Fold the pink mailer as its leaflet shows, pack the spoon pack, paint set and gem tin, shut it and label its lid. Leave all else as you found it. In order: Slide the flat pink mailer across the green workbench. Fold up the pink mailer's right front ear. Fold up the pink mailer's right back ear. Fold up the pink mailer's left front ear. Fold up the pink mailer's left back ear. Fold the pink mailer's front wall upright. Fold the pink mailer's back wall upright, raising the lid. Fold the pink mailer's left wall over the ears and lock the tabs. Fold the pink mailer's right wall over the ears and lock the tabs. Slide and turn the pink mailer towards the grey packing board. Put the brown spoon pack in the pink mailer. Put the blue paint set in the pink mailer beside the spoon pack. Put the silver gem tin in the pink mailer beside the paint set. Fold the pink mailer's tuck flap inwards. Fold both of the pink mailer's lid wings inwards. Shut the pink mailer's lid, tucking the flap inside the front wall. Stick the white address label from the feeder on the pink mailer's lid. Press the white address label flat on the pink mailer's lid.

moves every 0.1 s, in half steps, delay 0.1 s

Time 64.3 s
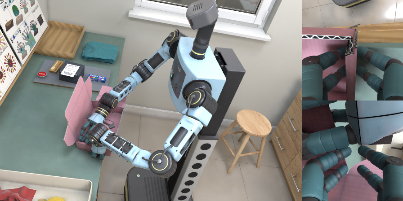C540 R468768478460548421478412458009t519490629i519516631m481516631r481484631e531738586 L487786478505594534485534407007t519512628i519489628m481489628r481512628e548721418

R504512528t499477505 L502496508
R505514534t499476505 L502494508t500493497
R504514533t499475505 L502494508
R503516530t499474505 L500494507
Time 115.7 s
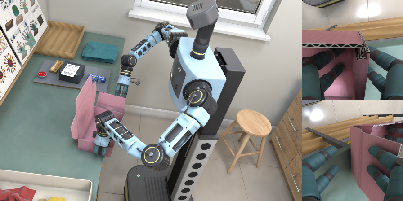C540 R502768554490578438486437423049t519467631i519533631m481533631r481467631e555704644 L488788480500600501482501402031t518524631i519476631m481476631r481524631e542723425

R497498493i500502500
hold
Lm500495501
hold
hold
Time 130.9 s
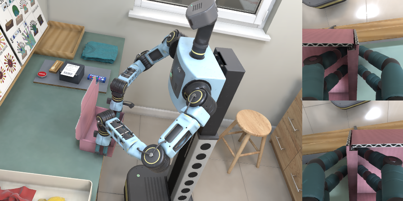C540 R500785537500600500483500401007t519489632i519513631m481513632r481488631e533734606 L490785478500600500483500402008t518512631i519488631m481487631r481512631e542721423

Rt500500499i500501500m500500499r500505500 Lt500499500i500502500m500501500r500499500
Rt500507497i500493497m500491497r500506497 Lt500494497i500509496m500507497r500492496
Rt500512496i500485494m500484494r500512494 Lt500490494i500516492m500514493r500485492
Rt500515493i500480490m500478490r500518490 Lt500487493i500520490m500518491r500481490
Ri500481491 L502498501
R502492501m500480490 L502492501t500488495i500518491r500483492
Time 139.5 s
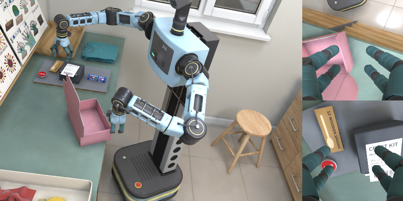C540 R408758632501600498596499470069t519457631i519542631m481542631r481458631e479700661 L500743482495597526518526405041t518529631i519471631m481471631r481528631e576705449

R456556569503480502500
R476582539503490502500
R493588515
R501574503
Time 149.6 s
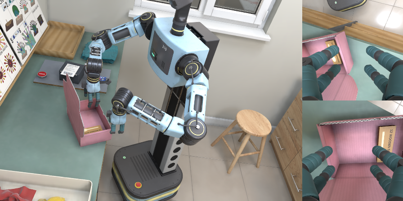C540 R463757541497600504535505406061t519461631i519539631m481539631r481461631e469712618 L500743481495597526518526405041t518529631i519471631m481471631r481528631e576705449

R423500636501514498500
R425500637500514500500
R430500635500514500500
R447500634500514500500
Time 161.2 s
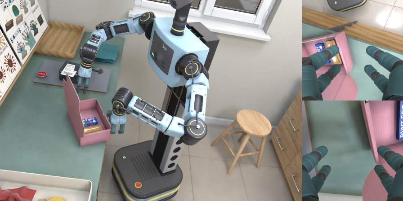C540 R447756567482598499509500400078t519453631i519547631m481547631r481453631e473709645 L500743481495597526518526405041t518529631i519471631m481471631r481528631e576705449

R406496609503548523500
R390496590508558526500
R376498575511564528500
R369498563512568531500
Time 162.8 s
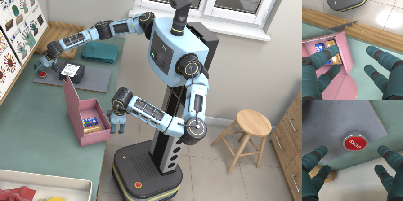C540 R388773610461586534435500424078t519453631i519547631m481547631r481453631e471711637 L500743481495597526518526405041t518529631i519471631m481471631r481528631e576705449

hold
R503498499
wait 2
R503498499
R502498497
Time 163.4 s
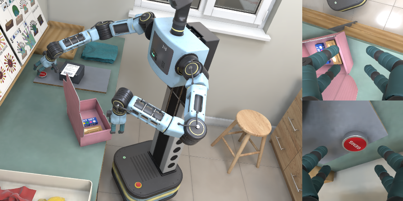C540 R388774610461586533435500424078t519453631i519547631m481547631r481453631e471711637 L500743481495597526518526405041t518529631i519471631m481471631r481528631e576705449

hold
hold
hold
R488520509
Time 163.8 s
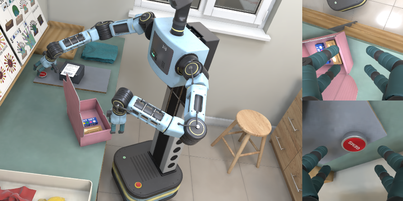C540 R388774610461586533435500424078t519453631i519547631m481547631r481453631e471711636 L500743481495597526518526405041t518529631i519471631m481471631r481528631e576705449

R471542517
R467552520
R475544518
R488524512
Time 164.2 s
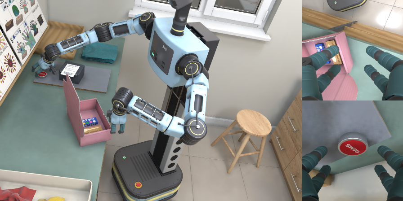C540 R383782613461586533435500424078t519453631i519547631m481547631r481453631e470712629 L500743481495597526518526405041t518529631i519471631m481471631r481528631e576705449

hold
R501500503
Rt500506500i500493500m500495500r500505500
Rt500512500i500487500m500489500r500511500
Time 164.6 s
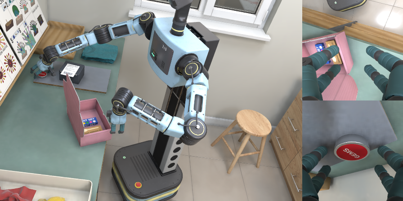C540 R382783614461586533435500424076t519454631i519546631m481546631r481454631e470713628 L500743481495597526518526405041t518529631i519471631m481471631r481528631e576705449

Rt500512500m500489500r500511500
R503498502t500512500i500488500m500489500r500511500
Rt500505500i500495500m500495500r500505500
Rt499500500i500500501m500495500r500505500
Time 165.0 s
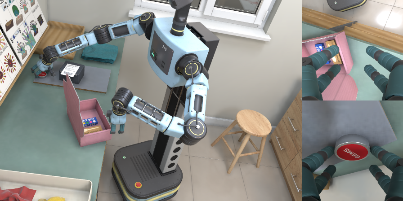C540 R382783613461586533435500424052t519467631i519535631m481535631r481465631e470713628 L500743481495597526518526405041t518529631i519471631m481471631r481528631e576705449

Rt500503499i500495499m500495499r500505499
Rt500511498i500482497m500484497r500516497
Rt500519495i500471492m500474492r500526492
Rt500521494i500468490m500474491r500526491
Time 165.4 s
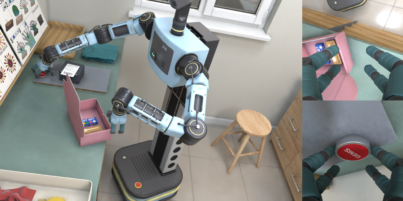C540 R382783614461586533435500424050t519468631i519534631m481524630r481475630e470713628 L500743481495597526518526405041t518529631i519471631m481471631r481528631e576705449

Rt500517496i500473493m500487496r500513496
Rt500512498i500480496m500504502r500496502
Rt500508499i500485497m500514505r500486505
R507488497t500506500i500489498m500516505r500484505
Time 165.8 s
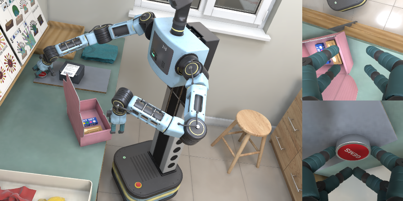C540 R382783614461586533435500424049t518468630i519534631m481510626r481489626e470713628 L500743481495597526518526405041t518529631i519471631m481471631r481528631e576705449

R512474491t500504500i500492499m500513503r500487503
R530454478t500503500i500494499m500510502r500490502e501486533
R543442467i500495499m500507501r500493501
R538454472t500507499i500490499m500499500r500501500
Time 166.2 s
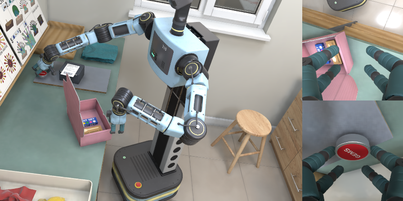C540 R385778611460586533435500424051t518467631i519534631m481526630r481474630e470711634 L500743481495597526518526405041t518529631i519471631m481471631r481528631e576705449

Rt500511498i500483497m500491498r500509498
R508492495t500517496i500474493m500482494r500518494
Rm500485495r500515495
Rt500516497i500477495m500493498r500507498
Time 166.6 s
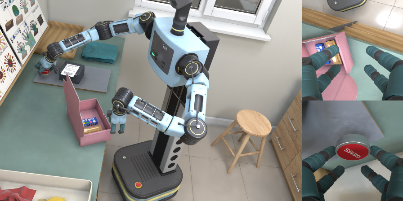C540 R389774608461586533435500424049t518468631i519533631m481513626r481487626e470710635 L500743481495597526518526405041t518529631i519471631m481471631r481528631e576705449

R505492499t500511499i499484498m500506503r500494503
R521468485t500508499i499488498m500511504r500489504
R541440466t500506500i499489499m500511504r500489504
R561414453t500505500i499491499m500509502r500491502
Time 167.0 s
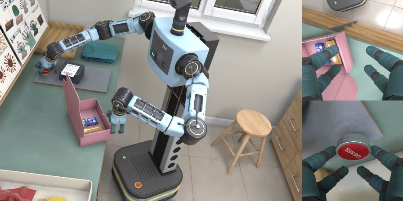C540 R391769606461586533435500424050t518468631i519534631m481520629r481480629e470709638 L500743481495597526518526405041t518529631i519471631m481471631r481528631e576705449

R578406444t500505500i499492499m500506501r500494501
R598420442501506498500t500505499i499493499m500505500r500495500
R614446442501510498500t500504499i499493499
R627472443501514498500t500506499i499491499m500499500r500501500
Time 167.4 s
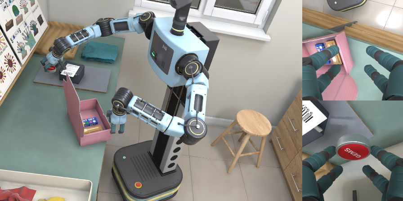C540 R405756597461586534434499425050t518468631i519535631m481526630r481474630e471708641 L500743481495597526518526405041t518529631i519471631m481471631r481528631e576705449

R637492447501516498500t500509499i499485498m500494499r500506499e505522487
R641502444501518498500t500513498i499479496m500488498r500512498e504526477
R638506438501518498500t500513497i499478495m500489497r500511497e490506462
R623506420499520497500t500511498i499483497m500496499r500504499e469474435
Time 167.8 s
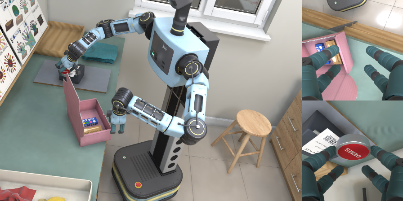C540 R429754586463585537428499431049t518469631i519534631m481519629r481480629e471711638 L500743481495597526518526405041t518529631i519471631m481471631r481528631e576705449

R605504402501524498500t500508499i499487498m500504501r500497501e457450404
R586502384501526498500t500506499i499489498m500507502r500493502e461448374
R574500372501526498500t500505499i499491499m500508502r500492502e477458356
R570500365499526497500t500505499i499492499m500507501r500493501e497468346
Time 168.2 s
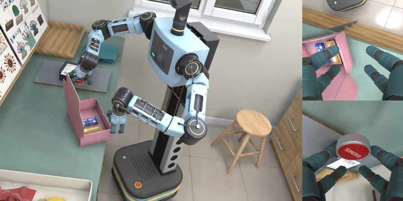C540 R447755568469585542419499442050t518468631i519534631m481521630r481479630e465704618 L500743481495597525518526405041t518529631i519471631m481471631r481528631e576705449

R566506367499526497500t500504500i499493499r500495501e514468348
R554528388498522499500i499493499m500504500r500496500e524466367
R537558415497516501500t500507499i499489498m500498500r500501500e531478395
R515588451t500511498i499484497m500492498r500507498e531506430
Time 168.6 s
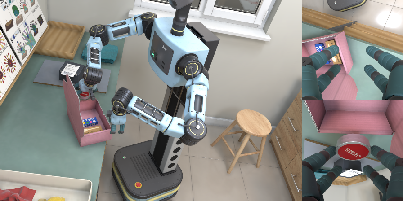C540 R458760544477585548410500455050t518468632i519534631m481526630r481473630e469698594 L501743481495597526518526405041t518529631i519471631m481471631r481528631e576705449

R500606477t500512498i499482497m500490498r500510498e531530456
R494606494t500511498i499483497m500494499r500507499
R496596500t500508498i499487498m500501500r500500501
R499574502t500507499i499489498m500505501r500495501
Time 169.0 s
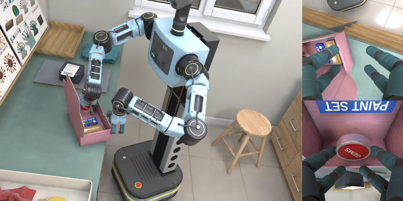C540 R458776541478585548410500457049t518469631i519534631m481518629r481481629e474705587 L500743481495597526518526405041t518529631i519471631m481471631r481528631e576705449

R501554503t500505499i499491499m500506501r500494501
R501530503i499492499m500506501r500494500
Rt500504499i499493499m500505501r500495500
Rt500505500i499491499m500502501r500498501
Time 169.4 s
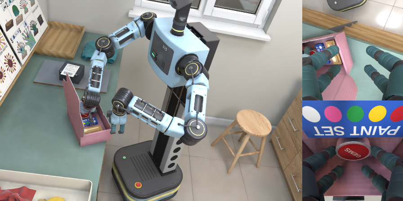C540 R457785541477585547410500457050t518468631i519535631m481525630r481474630e477708585 L501743481495597526518526405041t518529631i519471631m481471631r481528631e576705449

Rt500508499i499486498m500496500r500504500
Rt500512498i499481497m500490498r500510498
R501502503t500511498i499483497
Rt500503500i500495500m500501500r500499500
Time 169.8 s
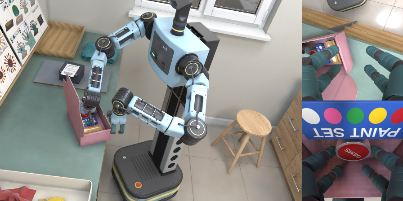C540 R457785541477586546410500457049t518468631i519534631m481520629r481479629e476708586 L501743481495597526518526405041t518529631i519471631m481471631r481528631e576705449

Rt500498500i500502500m500508501r500492501
Rt500496500i500504500m500511502r500489502
Rt500495500i500505500m500510501r500490501
Rt500490500i500511500m500516501r500484501
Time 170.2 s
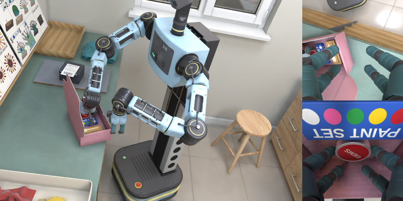C540 R457785541477586546410500457056t518465631i519537631m481528631r481472630e476708586 L500743481495597526518526405041t518529631i519471631m481471631r481528631e576705449

Rt500489500i500512500
Rt501490499i500511499m500510500
Ri500503499
Rt500501500i500496500r500498500
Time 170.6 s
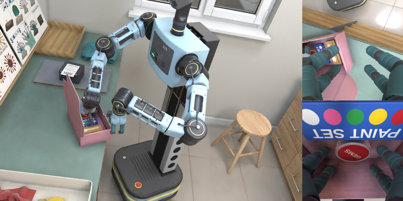C540 R457785541477586546410500456078t519454631i519548631m481540631r481460631e476708586 L501743481495597526518526405041t518529631i519471631m481471631r481528631e576705449

Rt500505500i500493500
hold
R502494504t500504500
R502474501
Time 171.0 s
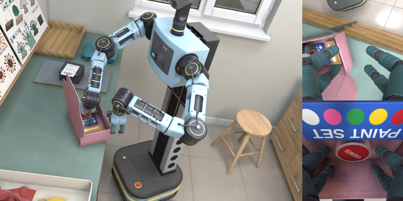C540 R457785541477586546410500456069t519458631i519542631m481541631r481459631e476708586 L501743481495597526518526405041t518529631i519471631m481471631r481528631e576705449

R503448499498500499500t500500501
R509416493491500495500
R515392490483498490500t500507500i500494500m500494500r500506500e460452539
R518384490478488487500t500511500i500488500m500488500r500512500e458444547
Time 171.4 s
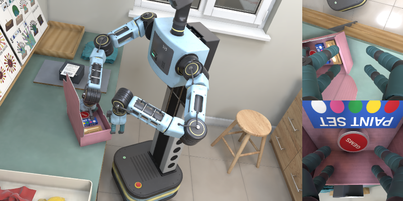C540 R459773539479588542410500456065t519460631i519541631m481540631r481460631e471702590 L500743481495596526518526405041t518529631i519471631m481471631r481528631e576705449

R516390493476470481500t500511500i500488500m500488500r500512500
R514408497479440476500t500510500i500488500m500489500r500511500
R511426502484410472500t500504499i500495499m500495499r500505499
R509438505487390471500t500504500i500496500m500496500r500504500
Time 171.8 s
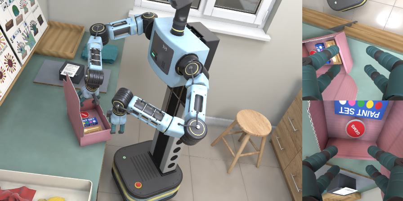C540 R461757538481595526424502435040t519472631i519528631m481528631r481472631e465694601 L501743481495596526518526405041t518529631i519471631m481471631r481528631e576705449

R508444507487382471500t500504499i500495499m500495499r500505499e480466565
R506448506485382470500t500508499i500490498m500490498r500511498
R504450505486382473500t500502500i500498500m500498500r500503500
R502454504493380477500t500498501i500502501m500502501r500498501
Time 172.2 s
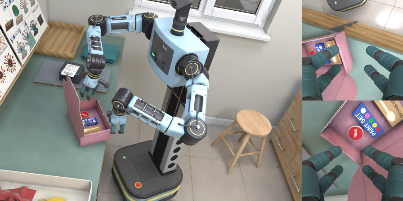C540 R463746538489599503496502400027t519478630i519521630m481521630r481480630e462689613 L501743481495597526518526405041t518529631i519471631m481471631r481528631e576705449

R500456500499378486500 L499502506497498501500t500496500i500504500m500504500r500497500
R499460497505378491500 L489516522490492501500t500497500i500505499m500505499r500495499
R499462497506378494500e499478490 L478536545480482502500t500497500i500503500m500503500r500497500
R499464497506382494500e499476490 L462558571469472505500t500497499i500506499m500505499r500495499
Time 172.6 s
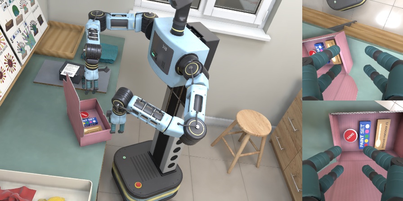C540 R463740537496600498558501419034t519475631i519525631m481525631r481476631e461686615 L499745483494597522521523405035t518526631i519474631m481474631r481526631e574707450

R498464499505386496500e499476486 L454576589461464507500t501500500i500500501m500499500r500501500
R498468499504394505500 L453590586463466508500t500500501m500499501r500501501
R499470497502400515500 L461598570472474509500t500501501i500499501m500499501r500501501
R500472496500402523500 L474596543483486506500t500497499i500506498m500505499r500495499
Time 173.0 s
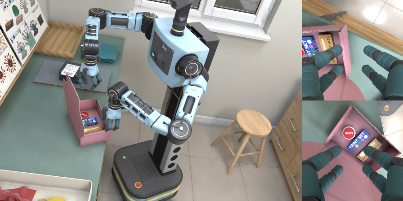C540 R462734537497600499597503475034t519475631i519525631m481525631r481476631e461682613 L491759496489599499539504408033t519525631i519475631m481475631r481525631e560717458

R499470495500404528500 L488588521t500498500i500502500m500502500r500498500
R493454489500416523500 L498578508t500496499i500507498m500506499r500494499
R483434483501432514500e501466498 L501566503t500501500i500499500m500499500r500501500
R468404472502458504500e505450475 L502544501t500500501
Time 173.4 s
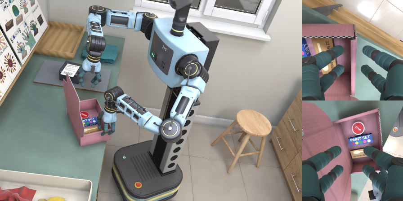C540 R460725534484598493592518535034t519475631i519525631m481525631r481476631e461678614 L488776500488599494543499410025t519522630i519480630m481479630r481521630e559722462

R454386463503482495500 Lt500501501i500497501m500498501r500502501
R432406454
R418446451502500497500
R429500462501500498500
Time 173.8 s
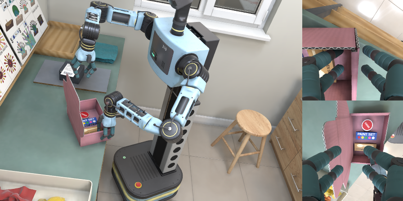C540 R451710528487599494589514543034t519475631i519525631m481525631r481475631e463670605 L488779500488599494543499410029t519523631i519478631m481477631r481523631e560722463

R453538477
R477562491
R491568499t500505500i500496500m500496500r500504500
R498552503t500504499i500495499m500495499r500505499
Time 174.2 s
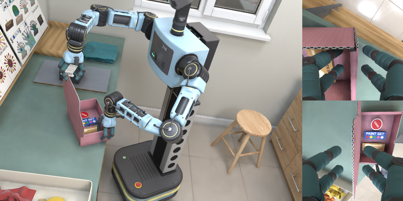C540 R443718523488599494589513543032t519476631i519524631m481524631r481476631e464674601 L488779500488599494543500410029t519523631i519477631m481477631r481523631e560722463

R501530503t500505500i500496500m500496500r500504500 Lt500494500i500505500m500506500r500494500
R503514502t500505500i500496500m500496500r500505500
R503504502i500496500m500496500 Lt500494500i500505500m500506500r500494500
Rt500505500i500496500m500496500r500505500 Lt500494500i500505500m500506500r500494500
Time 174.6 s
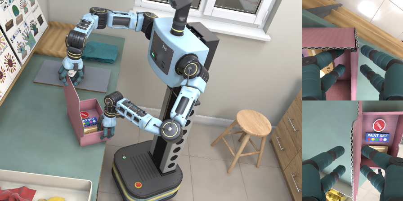C540 R443722523487599494589514543021t519482631i519519631m481519631r481482631e463676602 L488779500488599494543500410019t519517631i519482631m481482631r481518631e560722463

Rt500505500i500496500m500496500r500505500 Lt500494500i500505500m500506500r500494500
Rt500505500i500496500m500496500r500505500 Lt500494500i500505500m500506500r500494500
Rt500505500i500496500m500496500r500505500 Li500505500m500506500r500494500
Rt500505500i500496500m500496500r500505500 Lt500500499i500505500m500506500r500494500
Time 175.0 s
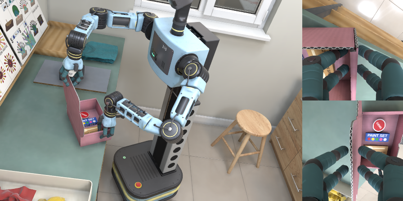C540 R443722523487599494589514543012t519487631i519515631m481515631r481486631e463676602 L488779500488599494543500410009t519512632i519487631m481488631r481512632e560722463

Rt500505500i500496500m500496500r500505500 Li500505500m500501499r500499499
Rt500505500i500496500m500496500r500505500 Lt500494498i500505498m500507497r500493497
Rt500505500i500496500m500496500r500505500 Lt500490497i500510495m500512494r500487494
Ri500496500m500496500r500505500 Lt500487495i500515492m500517492r500481491
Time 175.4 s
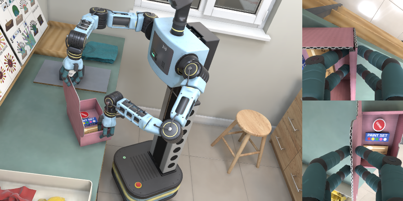C540 R443722523487599494589514543002t519493631i519511631m481511631r481492631e463676602 L488779500488599494543500410006t519511631i519489631m481489631r481511632e560722463

Rt500502499i500499500m500499500r500501500 Lm500517492
Rt500505497i500493497m500493497r500506497 Lr500483492
Rt500509495i500487494m500487494r500512493 Li500515493
Rt500511494i500484492m500484492r500515492 Lt500490496
hold
Rr500513493
Rt500510495i500486493
hold
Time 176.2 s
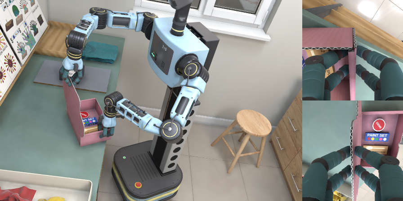C540 R443722523487599494589514543000t519495631i519509630m481509630r481495630e463676602 L488779500488599494543500410004t519510631i519489631m481490631r481510631e560722463

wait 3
R502498504 L501496503
hold
hold
L501498503
hold
hold
R509500505489502522500e494492529
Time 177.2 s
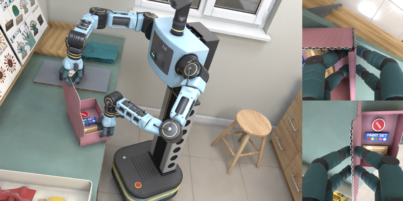C540 R442722524487599494589514543000t519495631i519509630m481509630r481495630e463676602 L488779500488599494543500410004t519510631i519489631m481490631r481510631e560722463

R515504509479502543500
R519508511471500560500
R518514513469500563500
R512524507470500566500
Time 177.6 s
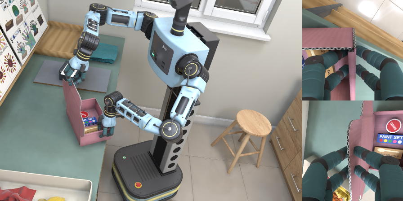C540 R444722525457588480579547538000t519494631i519508630m481508630r481494631e461675612 L488779501487599494543500410004t519509631i519489631m481490631r481510631e560722463

R505534503469500568500i500488495m500487494
R496546500468500565500
R488558497469500563500
R481568493472500555500
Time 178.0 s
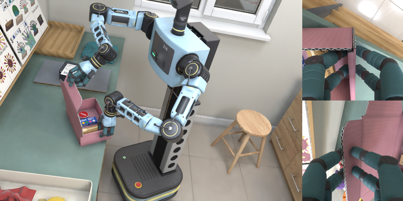C540 R444726524427558465552581525000t519491632i519504628m481504627r481491631e461680615 L488779501487599494543500410004t519509631i519489631m481490631r481510631e559722463

R477572491476500548500
R477570491480500541500
R479568492482500538500i500489495m500489495
R481566493482500538500
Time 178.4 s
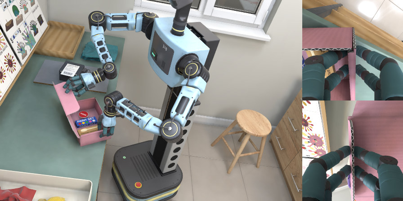C540 R439737522414531459528595513000t519492632i519506630m481506629r481492631e462690611 L488779501488599494543500410004t519509631i519489631m481490631r481510631e560722463

R484560495483500536500i500487493m500487493
R491542499489500526500
Ri500485491m500485492
Rt500512495i500486492m500485492 Lt500491497i500516492
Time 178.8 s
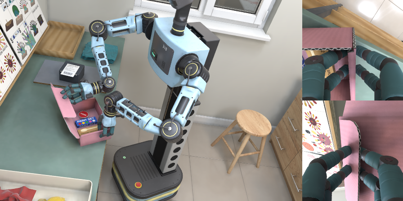C540 R437744521411511457510599505000t519492631i519508630m481508630r481492631e464698606 L488779501488599494543500410004t519509631i519489631m481490631r481510631e560722463

R502510504
Ri500485491r500516493
hold
hold
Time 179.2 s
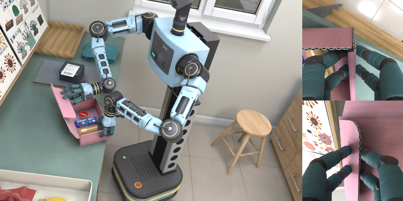C540 R437744521411510456509599505000t519492631i519508630m481508630r481492631e465698606 L488779501488599494543500410004t519509631i519489631m481490631r481510631e560722463

R524486514506500490500t500506498i500492496m500492496r500508497 Lt500496498i500509496m500509496r500491496
R546462525511502478500t500501500i500500501m500501500r500500499e487466525 Lt500500499i500501500m500501500r500501500
R564444534516502465500t500498500i500502500m500502500r500498500e484450535 Lt500502500i500498500m500498500r500502500
R573438537521502457500t500496500i500504500m500504500r500496500e485446537 Lt500504500i500496500m500496500r500504500
